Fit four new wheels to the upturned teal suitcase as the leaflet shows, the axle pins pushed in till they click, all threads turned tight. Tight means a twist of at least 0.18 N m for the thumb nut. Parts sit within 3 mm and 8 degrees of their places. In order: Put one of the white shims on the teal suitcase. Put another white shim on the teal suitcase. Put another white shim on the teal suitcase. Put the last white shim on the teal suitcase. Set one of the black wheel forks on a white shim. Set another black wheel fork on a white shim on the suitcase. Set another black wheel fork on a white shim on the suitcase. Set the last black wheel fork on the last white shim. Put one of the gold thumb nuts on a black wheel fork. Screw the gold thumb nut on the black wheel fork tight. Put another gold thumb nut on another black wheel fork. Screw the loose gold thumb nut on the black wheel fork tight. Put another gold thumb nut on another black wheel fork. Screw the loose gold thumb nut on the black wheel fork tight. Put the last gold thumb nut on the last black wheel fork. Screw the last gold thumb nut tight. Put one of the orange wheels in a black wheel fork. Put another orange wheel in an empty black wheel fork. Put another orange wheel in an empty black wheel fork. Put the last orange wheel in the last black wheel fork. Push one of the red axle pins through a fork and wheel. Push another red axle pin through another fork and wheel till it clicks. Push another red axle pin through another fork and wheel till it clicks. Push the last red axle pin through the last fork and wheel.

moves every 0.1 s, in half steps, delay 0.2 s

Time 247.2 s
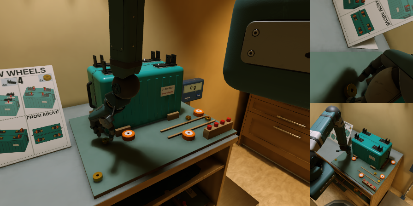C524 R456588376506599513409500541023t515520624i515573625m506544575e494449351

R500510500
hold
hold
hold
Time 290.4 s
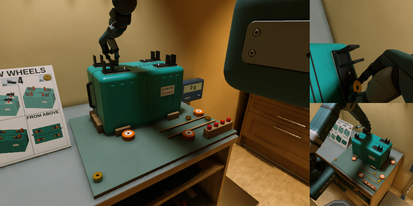C524 R455531434514596524414500551009t515530624i515564626m506543573e516420360

Ri503478492m500500497
Rm500500497
Rm500500497
R499500498498502501500
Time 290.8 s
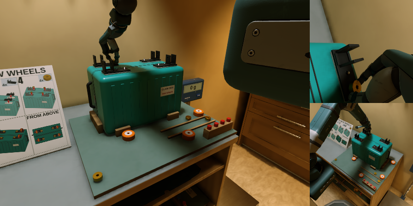C524 R455531434514596524414500551008t515530624i515563626m506544569e516420360

R500500500491512505500m500500497
R501500502484522510500
R501500502483528512500m500500497
R501500502484530514500
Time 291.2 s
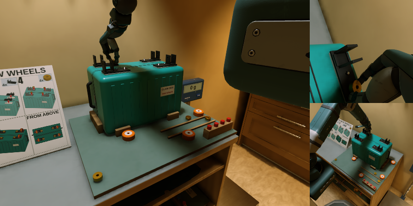C524 R455531434512598517419500558008t514530624i515563626m506544566e517421360

R503500503484530516500
R503500503484530516500t506521493m500501499
R503500503484530516500
R503500501486528515500t508521493m500501499
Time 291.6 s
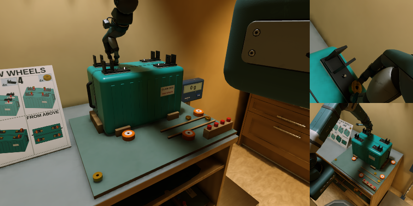C524 R456531434504600504433500574008t511531624i516562626m506544564e517421361

R503500501493518511500
R500500500497508505500t511521493
hold
hold
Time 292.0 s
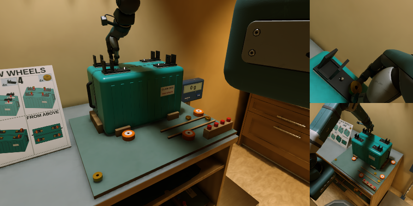C524 R456531434496600498444500583008t510531624i516562625m506545563e518421361

R502500499496512508500
R503500501491526516500
R503500501490532520500t513521493i503480493
R502500499491532522500
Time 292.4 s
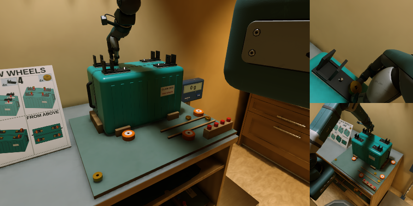C524 R456531434491599495451500587007t510531624i516562625m506545563e518421361

R502500499491530522500
R502502499491530524500
R502502499494530525500t514521493i502480492
R502502499496528525500
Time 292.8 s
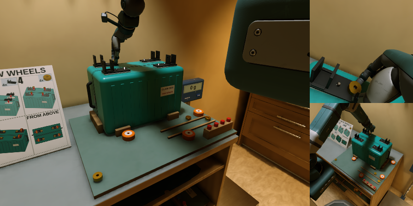C524 R456531434474596492471500596007t509532623i517562626m506545563e519420361

R500502500497518516500t517520493
R494502500
hold
Rt505518494i503481493
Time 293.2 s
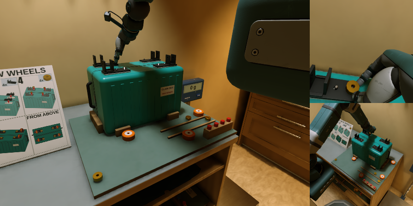C524 R458531434462592494484500599003t511534623i516560625m507545562e520419362

Rt505517495
Rt505510497i502488496m500500502
Rt506496500i500502499m500499507
Rt506487501i500511500m500500507
Rt506486502i499513501m500499509
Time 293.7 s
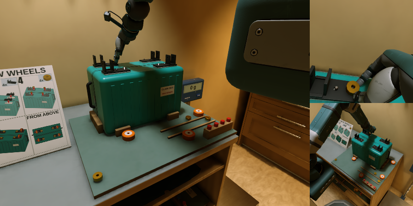C524 R457531434462592494484500599003t509535623i516560625m507545563e520419362

Rt508487502i500512501
Rt503494501i500504500
R503498501t500499500
R503498501m500500501
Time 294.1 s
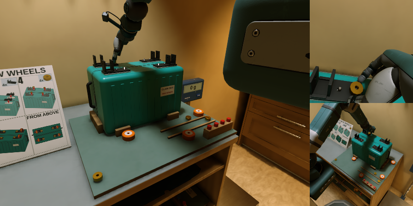C524 R456531434462592494484500599023t516521624i515574626m507543573e520420361

Rt499502500
hold
hold
R497500499
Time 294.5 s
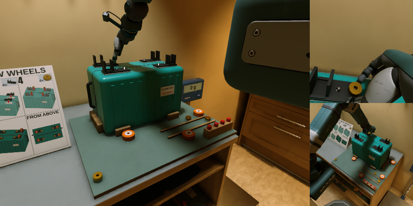C524 R456531434462592494484500599022t515521624i515573625m507543574e520420362

R493500498499498498500
R493500498501488489500
R494498500504478482500
R496498499505472477500
R496498499507472477500
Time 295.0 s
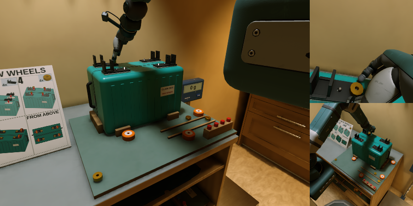C524 R456531434467594493478500598022t515521624i515573625m507543574e519420361

R496500499507470478500
R494500500510470480500
R495498497510470480500
R497498497510470480500
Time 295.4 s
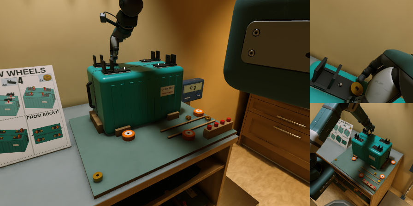C524 R455531434484599493458500591022t515521624i515573625m507543574e518421361

R497500497511470482500
R495500497513470483500
R496500499514470485500
R497500497514470485500
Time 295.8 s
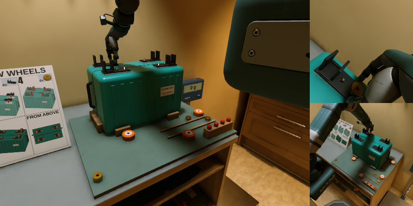C524 R455531434499600499439500579022t515521624i515573625m507543574e517421361

R499500496516470484500
R498500494516470486500
R498500494518470485500
R499500496517472488500
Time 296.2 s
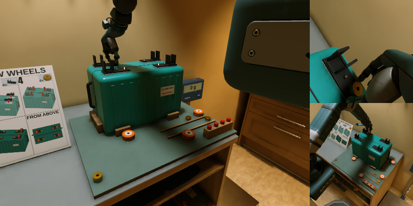C524 R455531434509599512423500564022t515521624i515573625m507543574e516421360

R499500498510482492500
hold
hold
R500500500500500500500t500505500i500496500
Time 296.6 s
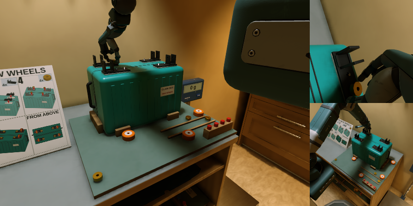C524 R455531434514596523414500551022t515521624i515573625m507543574e516421359

hold
hold
Rt500504500i500496500
Rt500504500
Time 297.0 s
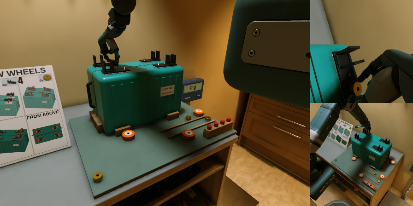C524 R455531434514596523414500551016t516525624i516570625m507543574e516421359

Rt500505500i500496500
Rt500499500i500496500
Ri500496500
Ri500496500
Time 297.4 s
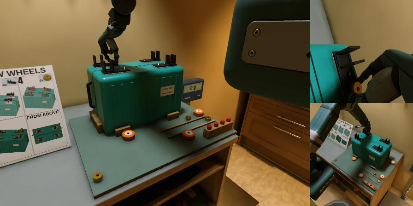C524 R455531433514596523414500551012t516528625i516566625m507543574e516421359

Rt500507499i500497499
Rt501514497i501491497m500500497
Rt501521494i502484494
Ri503483494m500500497
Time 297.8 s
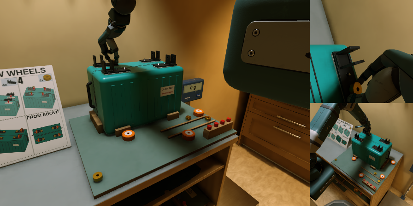C524 R455531434514596523414500551010t515528625i515563625m507543574e516421359

Rt502520494i503483494m500500497
Rm500500497
Rm500500497
Rm500500497
hold
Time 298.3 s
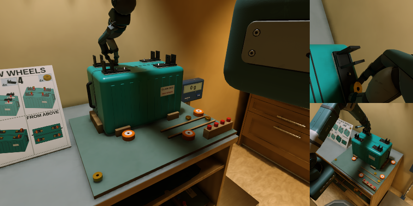C524 R455531433514596523414500551009t515529624i516563625m507543569e516421359

R500500500498502501500m500500497
R501500502493512504500
R501500504487522511500m500500497
R502500506484528514500
R502500506482530515500
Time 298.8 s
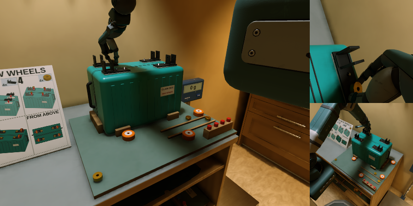C524 R455531434513597519417500555009t514529624i516563625m507544565e516421360

R502500506484530514500t505520494m500501499
R504500505484530516500
R504500505487532517500t509520494i502484495
R506500504486530515500
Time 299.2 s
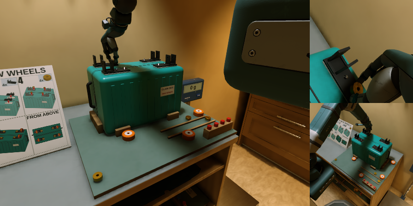C524 R455531434505600505430500572009t511529624i516563625m507544563e517421361

R504500505492518509500
hold
R503500501500502500500t511520494
hold
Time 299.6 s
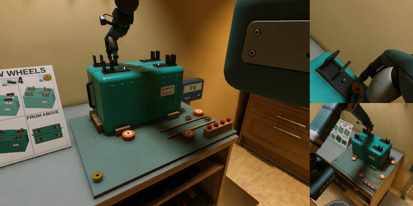C524 R455531434496600497443500582010t510529624i517563625m507544563e517421361

R501500502499502503500t512520493
R500500500496512508500
R500500500492524515500
R503500501490530520500
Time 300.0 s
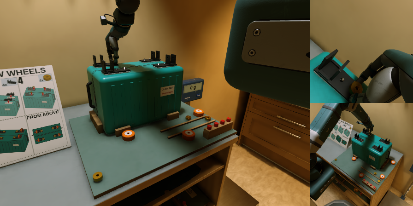C524 R455531434495600497445500583009t512529624i516563625m507544563e518421361

R503500501490532520500
R503500501491530522500
R503500501493530523500
R504500501494530525500
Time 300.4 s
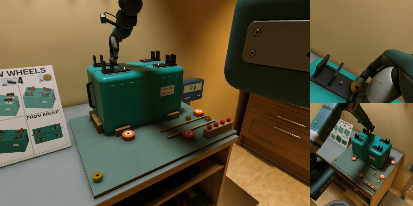C524 R455531434480598492463500593009t517529624i516563625m507544563e519420361

R504502501493528523500
R503500501496518514500
hold
hold
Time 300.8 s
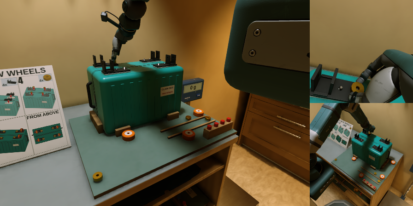C524 R455531434463593493482500598009t515530624i516563625m507544563e519420361

Rt506514496i501487496
Rt502505499i500496499
Rt500499500i500501500
Rt500497500i500503500
Rt501496500i501505500
Rt501493500i500508500m500499505
R503500501500500500500t501494500i499506500m500500506
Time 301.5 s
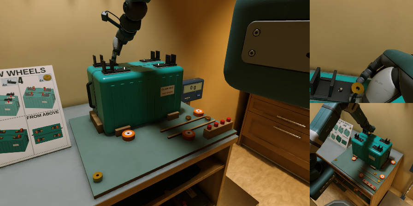C524 R455531434462592493483500599013t514527624i516565625m507544563e519420361

Rt500497500m499500507
R500500500m499500506
Rm500499505
Rm500500502
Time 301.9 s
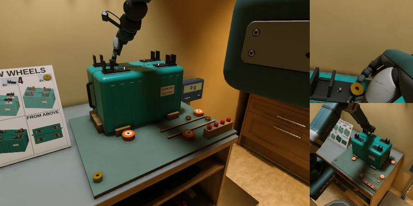C524 R456531434462592493483500599022t515521624i516572625m506544570e520420361

Rm500500502
hold
R501494496t500499500i500501500
R499466477502496499500
R495436455501490497500
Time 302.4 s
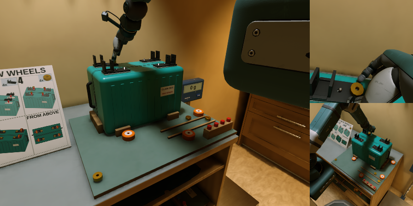C524 R455531434462592493483500599022t515521624i516572625m506543574e520419361

R492436427502484493500
R489452405503478490500
R488470394503474490500
R488480390503472490500
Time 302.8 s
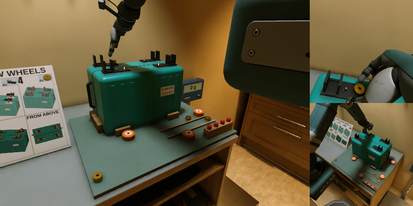C524 R455520423465594492475499597023t515521624i516573625m506543574e522407352

R489494386504472488500
R491508385505470490500
R494526390505470490500
R498538393507470489500
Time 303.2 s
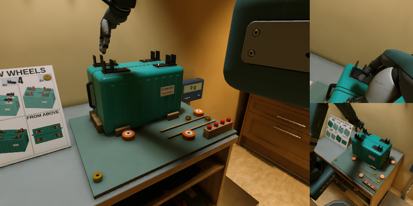C524 R454517400474596490456498590023t515520624i516573625m506543574e523399341

R501550396507468489500
R503560402507470489500
R505568408507470489500
R506572411508470491500
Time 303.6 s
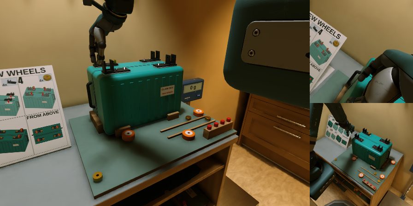C524 R455526378484598490437497578023t515520624i516573625m506543574e518400337

R507574413508470493500
R508578417506472494500
R509580421506472492500
R510584423508472493500
